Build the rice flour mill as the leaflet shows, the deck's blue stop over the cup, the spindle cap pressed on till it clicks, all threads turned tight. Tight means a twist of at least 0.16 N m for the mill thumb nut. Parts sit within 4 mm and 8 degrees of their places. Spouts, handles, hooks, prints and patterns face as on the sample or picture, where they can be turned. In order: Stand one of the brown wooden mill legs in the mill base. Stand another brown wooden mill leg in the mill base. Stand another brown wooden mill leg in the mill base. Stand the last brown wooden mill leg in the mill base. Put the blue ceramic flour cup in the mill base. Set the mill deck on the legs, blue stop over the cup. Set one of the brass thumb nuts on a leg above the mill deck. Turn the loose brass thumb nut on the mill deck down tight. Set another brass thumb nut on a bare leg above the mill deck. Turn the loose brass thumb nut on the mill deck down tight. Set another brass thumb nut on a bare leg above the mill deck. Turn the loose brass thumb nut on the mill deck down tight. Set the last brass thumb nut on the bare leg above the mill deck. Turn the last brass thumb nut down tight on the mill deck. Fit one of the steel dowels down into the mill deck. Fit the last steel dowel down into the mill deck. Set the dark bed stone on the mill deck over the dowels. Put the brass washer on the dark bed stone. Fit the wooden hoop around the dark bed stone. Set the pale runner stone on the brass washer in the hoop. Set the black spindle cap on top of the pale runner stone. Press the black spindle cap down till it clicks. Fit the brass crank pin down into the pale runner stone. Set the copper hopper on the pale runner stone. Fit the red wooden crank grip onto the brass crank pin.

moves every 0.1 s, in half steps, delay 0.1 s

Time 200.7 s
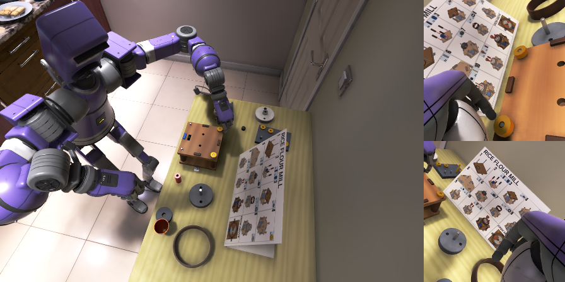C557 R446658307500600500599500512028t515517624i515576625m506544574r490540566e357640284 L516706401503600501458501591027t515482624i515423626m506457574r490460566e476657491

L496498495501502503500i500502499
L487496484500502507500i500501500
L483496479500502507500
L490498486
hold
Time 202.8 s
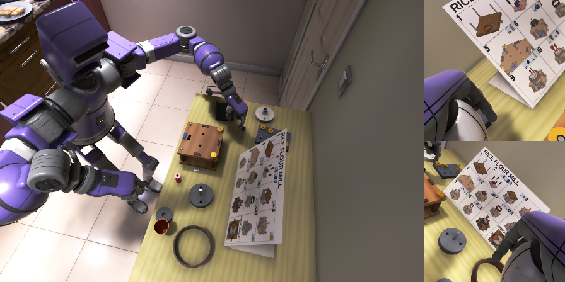C557 R446658307500600500599500512028t515517624i515576625m506544574r490540566e357640284 L533705407497599486416505553025t515481624i515425625m506457574r490460566e475658492

L542514521493464503500
L542512521493464503500e503500495
L542512521492464502500e503500495
L540512519492466502500e504504493
L542514521493466503500e506508492
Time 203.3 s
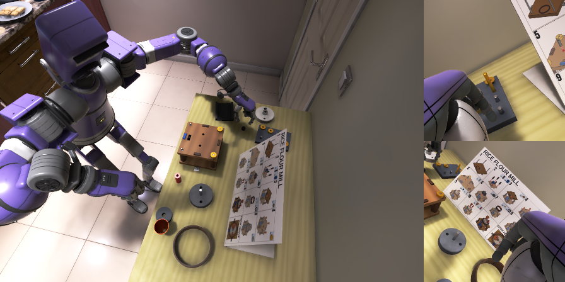C557 R446658307500600500599500512028t515517624i515576625m506544574r490540566e357640284 L544708412500598478403506523025t515481624i515425625m506457574r490460566e476659490

L542512521493466503500e508506488
L539514521493464503500e509504487
L540514519492464502500
L540514519492464502500
L540514522493464503500
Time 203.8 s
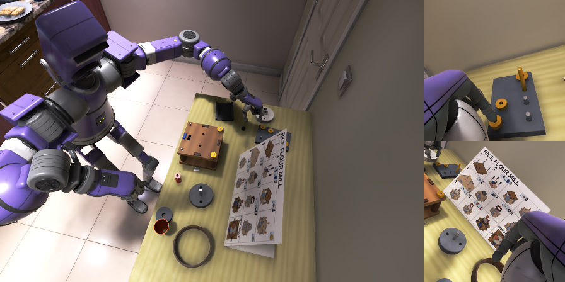C557 R446658307500600500599500512028t515517624i515576625m506544574r490540566e357640284 L554711417505596472400504494025t515481624i515425625m506457574r490460566e478660487

L540512519493466503500
L535510516493470503500
L527510513494474501500
L519508511496480502500
L514504507497486501500
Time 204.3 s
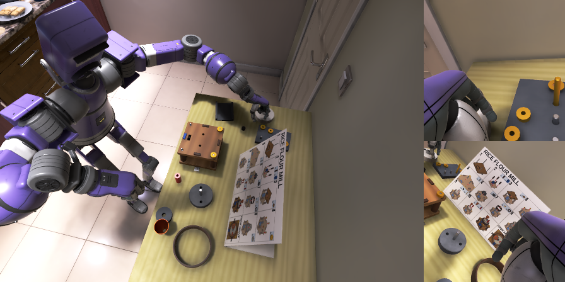C557 R446658307500600500599500512028t515517624i515576625m506544574r490540566e357640284 L564714421511594469406499465025t515481624i515425625m506457574r490460566e481663481

L509502504
hold
hold
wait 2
L503506495
L508516491
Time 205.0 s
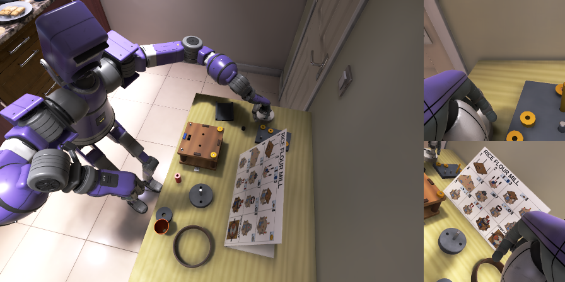C557 R446658307500600500599500512028t515517624i515576625m506544574r490540566e357640284 L565714422512594469407499462025t515481624i515425625m506457574r490460566e482663480

L513530487500498500500
L514538486
L509540487
L506536492499500497500
L503524495
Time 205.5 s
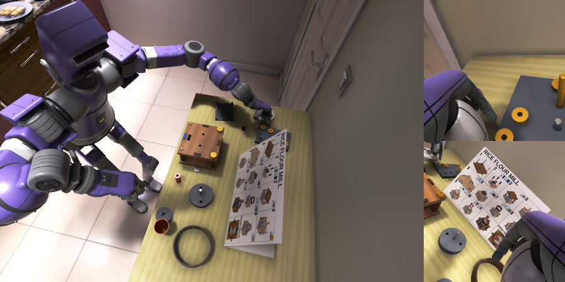C557 R446658307500600500599500512028t515517624i515576625m506544574r490540566e357640284 L568723418512594469408499462025t515481624i515425625m506457574r490460566e484667475

L502516497
hold
hold
hold
Lt500496500i500505500
hold
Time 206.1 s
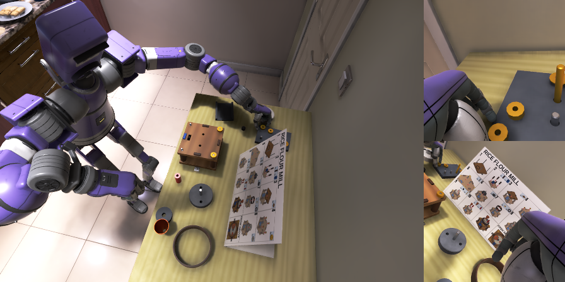C557 R446658307500600500599500512028t515517624i515576625m506544574r490540566e357640284 L568726418513594468408500462025t515481624i515426625m506457574r490460566e484668475

Li500505500
Lt500497501i500506500
Lt500497501i500506500
Lt500496500i500507499
L498502499t500494499i501508499
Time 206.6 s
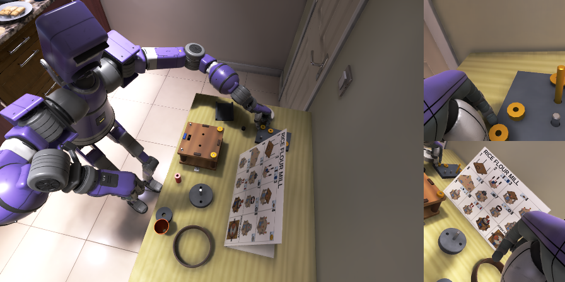C557 R446658307500600500599500512028t515517624i515576625m506544574r490540566e357640284 L568726418513594468408500462018t515476625i515430626m506457574r490460566e484668475

Lt500494499i501508499
hold
Lt500497499i500501499
Lt501492498i501506498m500500498r500500498
Lt501488497i501510497m500500497r500500497
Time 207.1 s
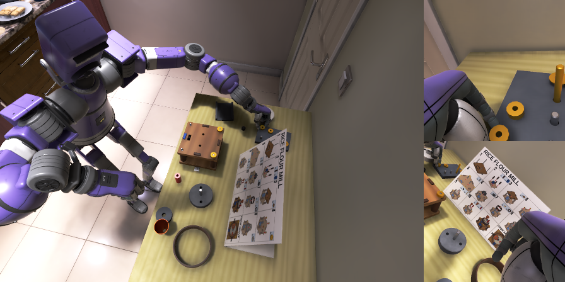C557 R445658307500600500599500512028t515517624i515576625m506544574r490540566e357640284 L568726418513594468408500462012t515474625i516437625m506457574r490460566e484668475

Lt501486497i501511497m500500497r500500497
Lm500500497r500500497
Lt501485496m500500497r500500497
Lm500500497r500500497
Li502510497m500500497r500500497
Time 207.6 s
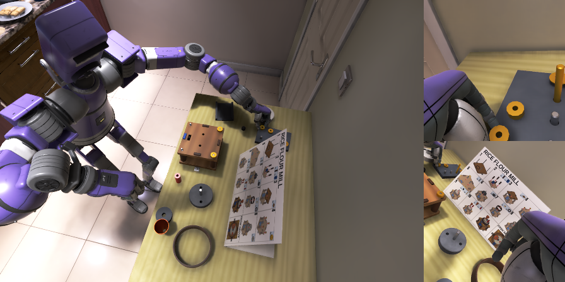C557 R445658307500600500599500512028t515517624i515576625m506544574r490540566e357640284 L568726418513594468408500462011t515473624i516439625m507456570r490460561e484668475

L500494500
L500480500t501486497m500500497r500499497e503486502
L493462496500504500500
L479446488500514500500i501512496m500500497
L460434481500526500500m500499498r500499499
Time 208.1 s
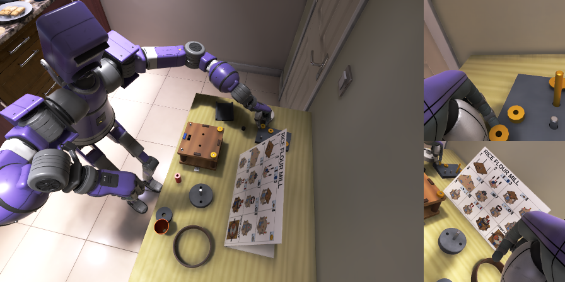C557 R446658307500600500599500512028t515517624i515576625m506544574r490540566e357640284 L567720417512594468407500464010t515472624i516438625m507456565r490459557e483665477

L444426472500534500500
L433420467499538502500
L430418465499540502500
L425428462500540500500
L417444459500540500500e486476524
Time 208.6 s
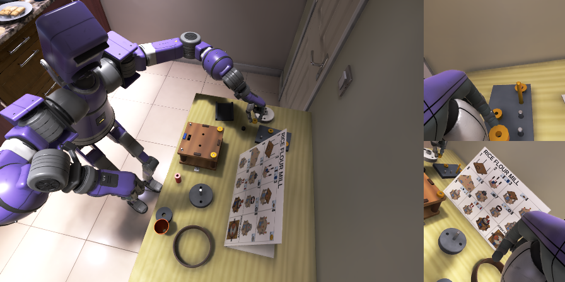C557 R446658307500600500599500512028t515517624i515576625m506544574r490540566e357640284 L550700409502594466400501495010t515472624i515438625m507455563r490458556e479658486

L409466456501540503500
L402486452501540503500
L397498448499540502500
L399502449499538502500
L399500449499540502500
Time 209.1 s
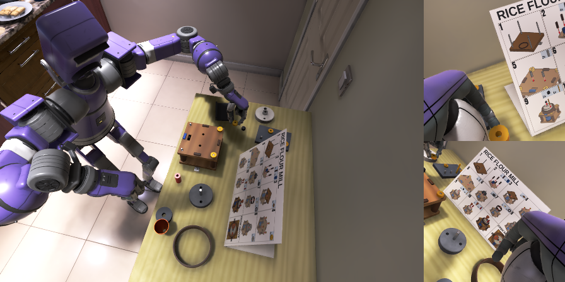C557 R446658307500600500599500512028t515517624i515576625m506544574r490540566e357640284 L525694397490594468405500530010t515472624i515438625m507455563r490458556e476657490

L400500448499540502500
L400500448499540502500e509496487
L397500448499538502500
L399498449500538500500
L397500448500540500500
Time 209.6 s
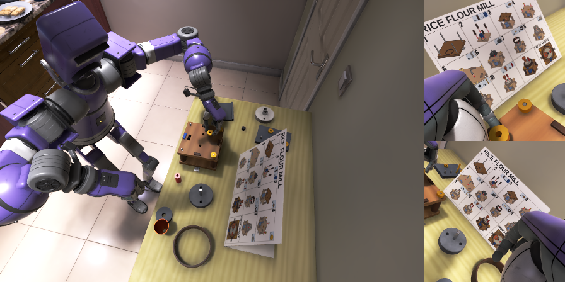C557 R446658307500600500599500512028t515517624i515576625m506544574r490540566e357640284 L501694385480594472419500558010t515472624i515438625m507455563r490458556e478657488

L409504453502536501500
L419508460501532503500
L442514471499522502500
L470522484499512502500
L487522494500506500500
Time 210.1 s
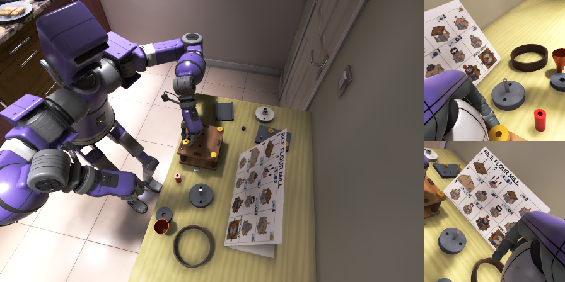C557 R446658307500600500599500512028t515517624i515576625m506544574r490540566e357640284 L477696374473594480440500580010t515472624i515438625m507455563r490458556e483660479

hold
hold
hold
L500502500499500502500
L498506499498500503500
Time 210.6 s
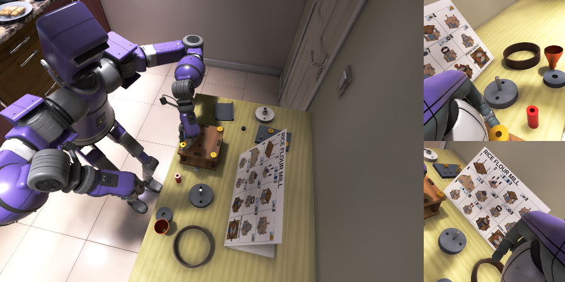C557 R446658307500600500599500512028t515517624i515576625m506544574r490540566e357640284 L476699374472594480442500581010t515472624i515438625m507455563r490458556e483660479

L494508498
L492510497499500502500
L492510497498500503500
L494508498e499498502
L497510498499500502500
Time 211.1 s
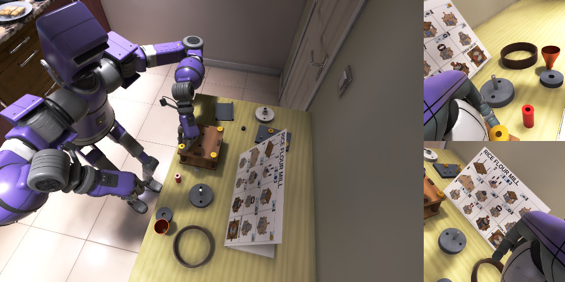C557 R446658307500600500599500512028t515517624i515576625m506544574r490540566e357640284 L474701373469593479442500581010t515472624i515438625m507455563r490458556e483661479

L498510499
L500512500
L500510500
L500512500
L500512500
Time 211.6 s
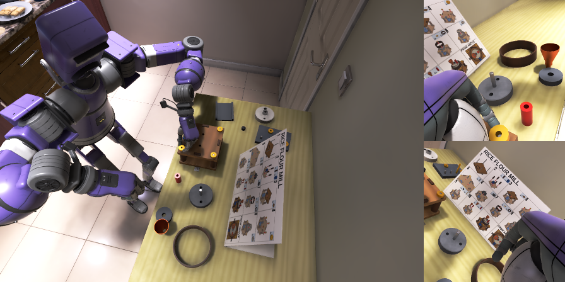C557 R446658307500600500599500512028t515517624i515576625m506544574r490540566e357640284 L474704373469593478442500581010t515472624i515438625m507455563r490458556e483662479

L500508500
L500500500
hold
L500500500
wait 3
Lt501491498i501508498r500499500
Lt500497499i500502499r500499500
Lt500501500i500499500r500501500
Lt500501500i500499500r500501500
Lt500502500i500499500
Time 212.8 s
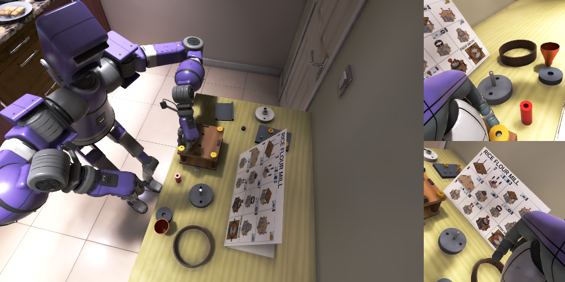C557 R446658307500600500599500512028t515517624i515576625m506544574r490540566e357640284 L474704373469593478442500581013t515474625i515436625m507455563r490458556e483663479

Lt500502500i500498500
Lt500506500i500493500m500500502r500500502
Lt500507500i500491500r500501505
Li500492500m500502507r500502506
Lt501502500m500502508r500501506
Lm500500507r500501505
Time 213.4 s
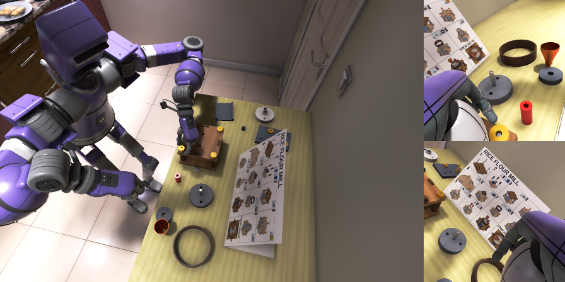C557 R446658307500600500599500512028t515517624i515576625m506544574r490540566e357640284 L474704373469593478442500581024t515481624i515426625m507457570r490460562e483663479

Lr500500503
hold
Lr500500501
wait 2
L497500501504500493500
L493500503509500487500
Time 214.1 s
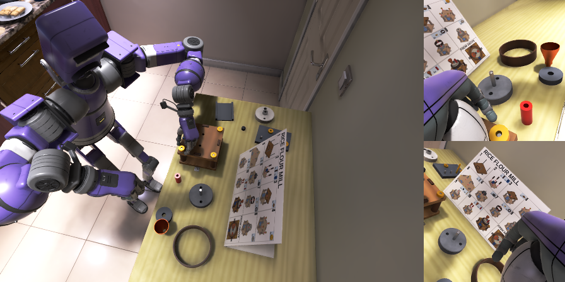C557 R446658307500600500599500512028t515517624i515576625m506544574r490540566e357640284 L474704373470593479442500581025t515481624i515426625m507456574r490460566e483663479

L491500503513500480500
L489502505518500476500
L489502505521500473500
L488502504519500472500
L491500503516500477500
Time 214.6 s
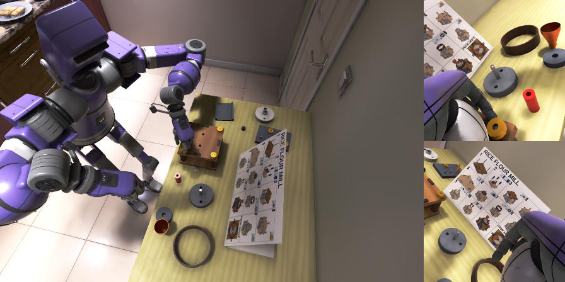C557 R446658307500600500599500512028t515517624i515576625m506544574r490540566e357640284 L472705375492600494442500581025t515481624i515426625m507456574r490460566e487661470

L491500503511500483500
L483500501508500491500
L474500499
L474500502i500505500
L479502506
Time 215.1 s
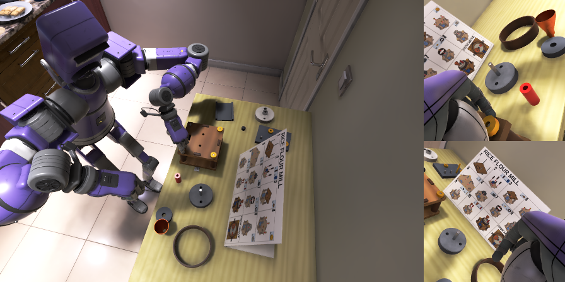C557 R446658306500600500599500512028t515517624i515576625m506544574r490540566e357640284 L468705375500600500442500581028t515481624i515420626m507456574r490460566e489661463

L488502507i500509500
Li500510499
Li500510499
hold
Li500508499
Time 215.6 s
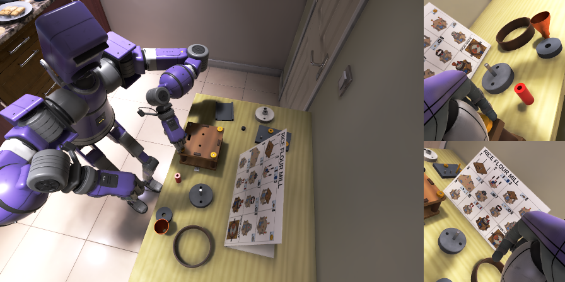C557 R446658306500600500599500512028t515517624i515576625m506544574r490540566e357640284 L466705375500600500442500582026t515481624i515425626m507456574r490460566e489661462

Li500508499
hold
L502500504i499505499
hold
Li499502499
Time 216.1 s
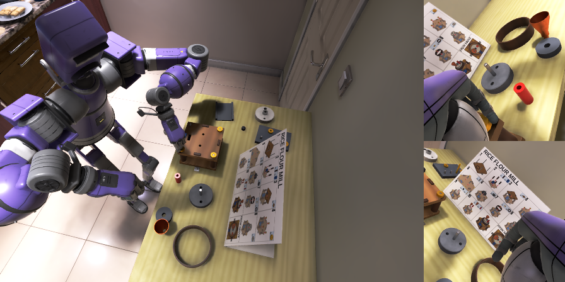C557 R446658306500600500599500512028t515517624i515576625m506544574r490540566e357640284 L466705376500600500442500582023t516481625i516429625m507456574r490460566e489661462

hold
L502500501i499501499
L498500499i498500500
L498496496t499500500i498500500
L499488497i499499500
L501482498e503482499
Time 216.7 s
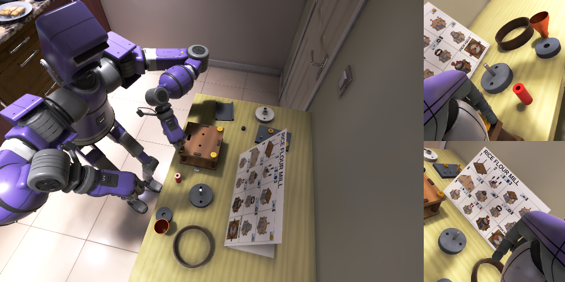C557 R446658307500600500599500512028t515517624i515576625m506544574r490540566e357640284 L465704375500600500442500581023t515481625i514429625m507456574r490460566e489661461

L502482501i500498500
L500486500
L500492500i500498501
hold
hold
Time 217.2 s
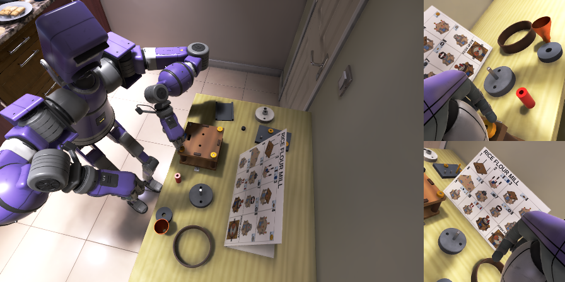C557 R446658307500600500599500512028t515517624i515576625m506544574r490540566e357640284 L466701375500600500442500581025t515481625i514426626m507456574r490460566e490658461

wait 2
L499500494 B499502500
L497500491 B499504500
L496500488 B498506500
L497500483 B498508500
L496500481 B497510501
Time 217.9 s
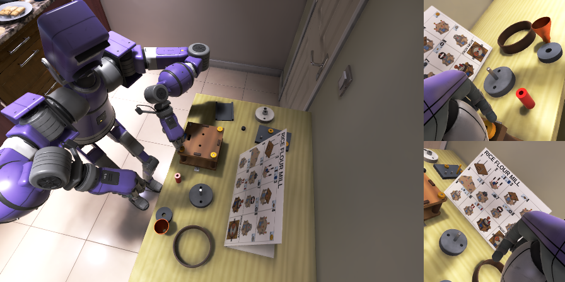C557 R446658309500600500599500512028t515517624i515576625m506544574r490540566e357640287 L465701375500600500442500581025t515481625i514426626m507456574r490460566e491658460

L494500477 B496512501
L493500474 B496513501
L493500471 B496514500
L494500469 B496514500
L493500467 B495515501
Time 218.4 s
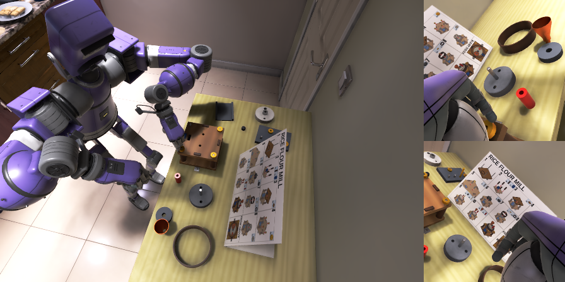C557 R448658316500600500599500512028t515517624i515576625m506544574r490540566e359640294 L466701375500600500442499581025t515481625i514426626m507456574r490460566e493659458

L492500468 B495515501
L492500468 B495515501
L492500468500502500500 B496515500
L492500468e499494468 B496515501
L494500472 B496514501
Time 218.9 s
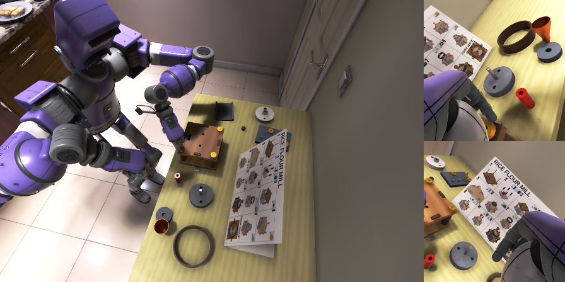C557 R450658324500600500599500512028t515517624i515576625m506544574r490540566e362640302 L466701375500600501442499581025t515481625i514426626m507456574r490460566e495659457

L495500475 B496513501
L493500478 B496511500
L496500481 B497509500
L497500483 B498507500
L498500489 B499505500
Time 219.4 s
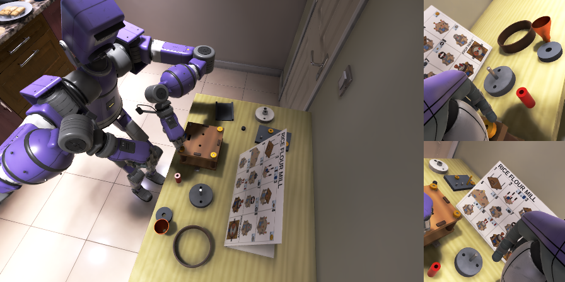C557 R452658330500600500599500512028t515517624i515576625m506544574r490540566e363640307 L466701375500600501442499581025t515481625i514426626m507456574r490460566e496659457

L498500492 B499503500
hold
L498500499
hold
hold
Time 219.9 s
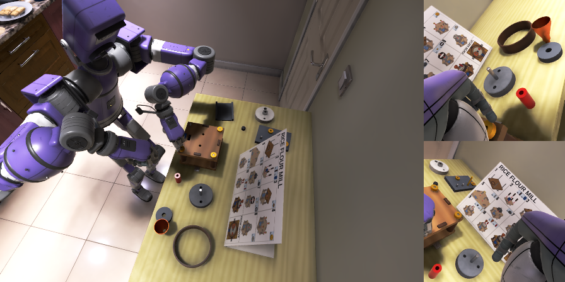C557 R452658331500600500599500512028t515517624i515576625m506544574r490540566e363640308 L466701375500600500442500581025t515481625i514426626m507456574r490460566e496659456

hold
hold
L498510499
L498520499
L498520499
L500514500
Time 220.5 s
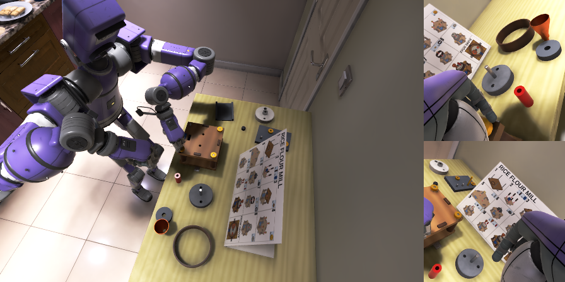C557 R452658331500600500599500512028t515517624i515576625m506544574r490540566e363640308 L465704375500600501442499581025t515481625i514426626m507456574r490460566e496661456

L502508501
L504502505
L502500508
L498500513
L498500521498500499500i500501499
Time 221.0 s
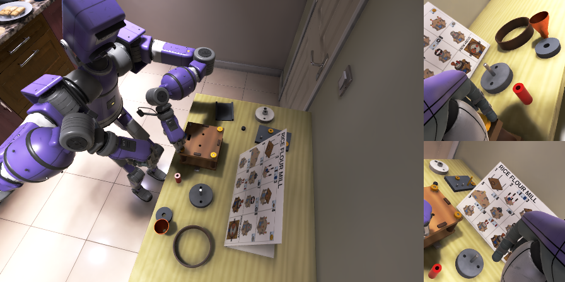C557 R452658331500600500599500512028t515517624i515576625m506544574r490540566e363640308 L465705376500600500442500582026t515481625i515424626m507456574r490460566e496662458

L499500526
L508500527
L518500527i498503499
L529500522
L533500512
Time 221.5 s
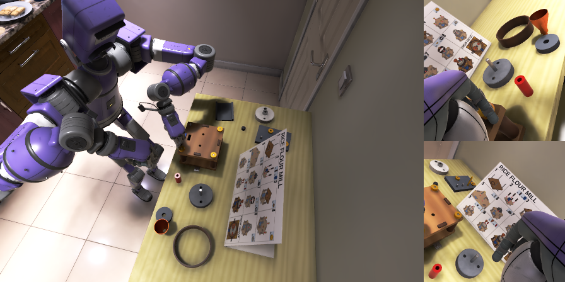C557 R452658331500600500599500512028t515517624i515576625m506544574r490540566e363640308 L466705382500600499443501582023t515481625i516431624m507456574r490460566e496662463

L530502498i498494501
L525502488i498493502
L518502481i498491502
L507502476i499492501e501494481
L496500473
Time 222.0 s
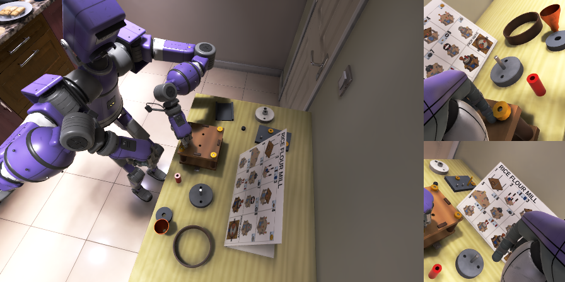C557 R452658331500600500599500512028t515517624i515576625m506544574r490540566e363640308 L473705379500600500442500581026t515481625i514425626m507456574r490460566e496662466

L485500476
L476500482i501499500
L472500488i502502500
L471500500i502505500
L474500509i502507500
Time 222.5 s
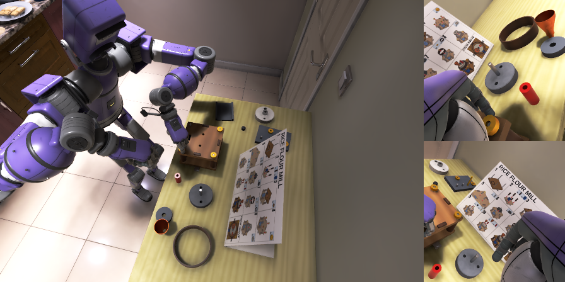C557 R452658331500600500599500512028t515517624i515576625m506544574r490540566e363640308 L468705375500600499442501581029t515481625i514418626m507456574r490460566e496662459

L482500519i501508499
L492500526i500510499
L506500528i500509499
L517500528i499507499
L526500522i498502500
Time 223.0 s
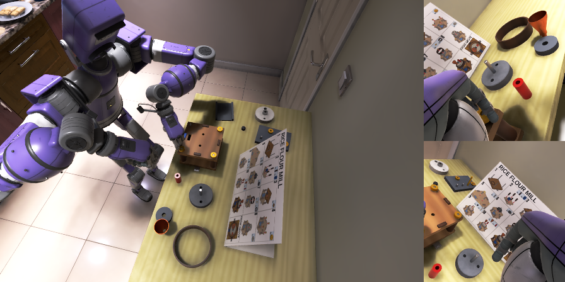C557 R452658331500600500599500512028t515517624i515576625m506544574r490540566e363640308 L465705380500600499443501582023t515481625i517430625m507456574r490460566e496662461

L530502513i498498500
L529502500i498496501
L526502491i498494501e501492506
L517500482i498493501
L507500476i499492501
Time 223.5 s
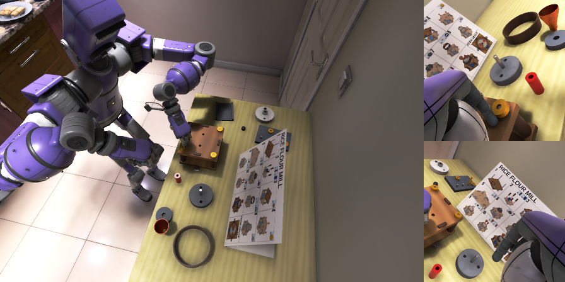C557 R452658331500600500599500512028t515517624i515576625m506544574r490540566e363640308 L472705381500600500442500581022t515481625i515431625m507456574r490460566e497662467

L496500473i500493501
L486500474i500494500
L475500481i501498500
L470500487i501502500
L471500500i502504500
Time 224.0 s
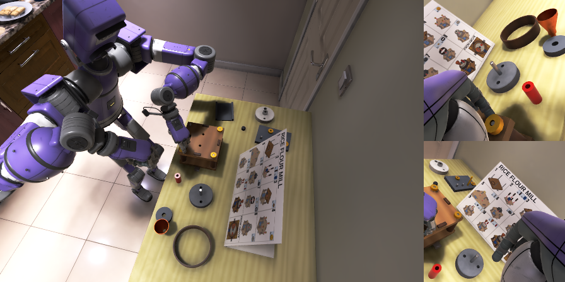C557 R452658331500600500599500512028t515517624i515576625m506544574r490540566e363640308 L469705375500600500442500581028t515481625i514419626m507456574r490460566e496662460

L476500511i502506499
L482500519i501508499
L492500526i500509499
L504500529i500509499
L514500529i499508499
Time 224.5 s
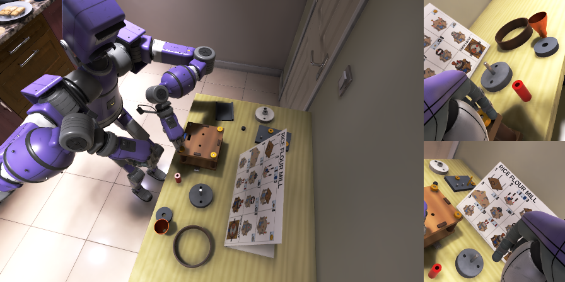C557 R452658331500600500599500512028t515517624i515576625m506544574r490540566e363640308 L465705379500600499443501582024t515481625i517427625m507456574r490460566e496662461

L516500520
Li498499501
Li498497501
Li498496501
Li499495501
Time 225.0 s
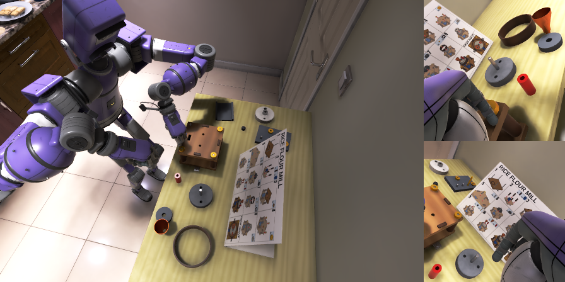C557 R452658331500600500599500512028t515517624i515576625m506544574r490540566e363640308 L467705382500600499442501582022t515481625i515431625m507456574r490460566e496662464

L506502502i499494501
L511502502i499493501
L513502502i499493500
L516500501i499492500
L516500498i499491500
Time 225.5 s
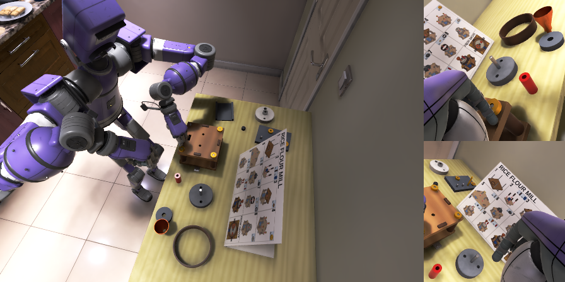C557 R452658331500600500599500512028t515517624i515576625m506544574r490540566e363640308 L468705383500600500442501582023t515481625i515430625m507456574r490460566e496662466

L515502496i499490501
L513502494i500490501e501492503
L511502491i500490501
L508500488
L506500487
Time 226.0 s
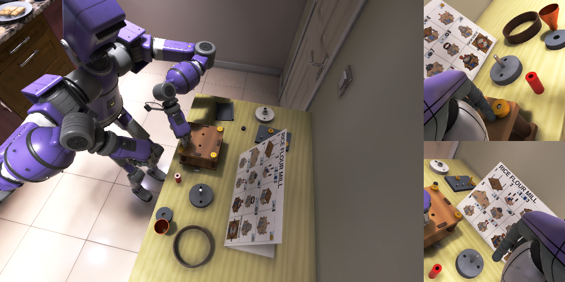C557 R452658331500600500599500512028t515517624i515576625m506544574r490540566e363640308 L472705381500600500442500581027t515481625i514422626m507456574r490460566e497661467

L504500486i501497500
L502500487i501499500
L499500487i501500500
L496500488i501502500
L493500488i501503500
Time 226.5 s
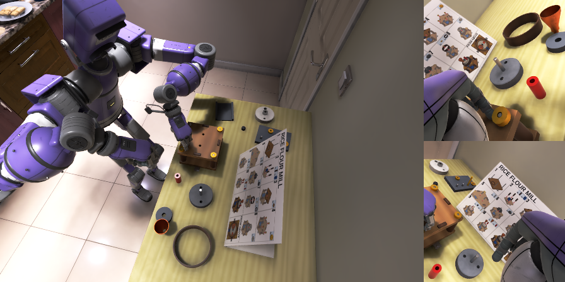C557 R452658331500600500599500512028t515517624i515576625m506544574r490540566e363640308 L472705378500600500442500581028t515481625i514420626m507456574r490460566e496661464

L492500490i501504500
L491500492i501505500
L488500492i501506499
L487500494i502507499
L486500496i502508499
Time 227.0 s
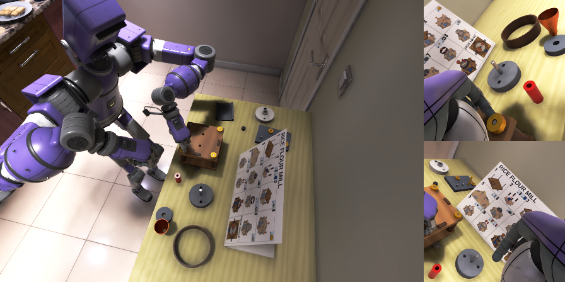C557 R452658331500600500599500512028t515517624i515576625m506544574r490540566e363640308 L471705376500600500442501581028t515481625i515420625m507456574r490460566e496662461

L485500497i502509499
L484500502i501510499
L483500503i501511499
L484500506i501512499
L484500509i501513499
